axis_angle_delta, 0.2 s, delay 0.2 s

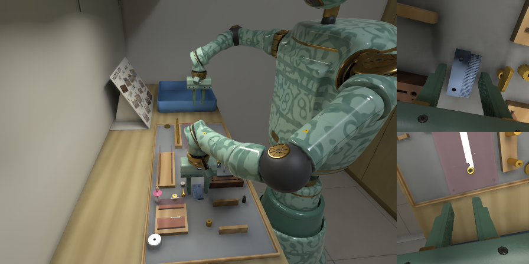R 398 -334 139, 0 0 -100, 100 -1 0, 27. L 449 126 19, -1 0 -100, 100 -1 -1, 45. Base. Camera 528 703 570, -11 -86 -49, -99 11 3

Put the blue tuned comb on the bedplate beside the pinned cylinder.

right position: 0.0 0.0 0.0
left position: 0.1 0.0 2.0; rotation: 0.00 0.01 1.00 2.3
base: 0.0 0.0 0.0
